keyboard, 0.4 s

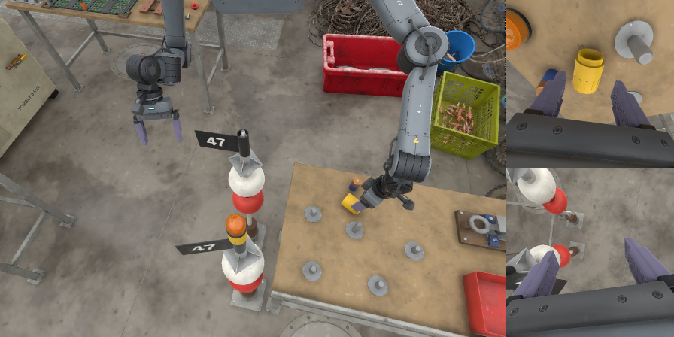R -286 698 522, 4 90 -43, -100 0 -10, 94. L 361 897 403, -14 98 14, -71 0 -71, 65. Base. Camera 1808, -1 86 51, 100 1 0

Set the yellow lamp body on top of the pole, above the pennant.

L> a1 f6 w1
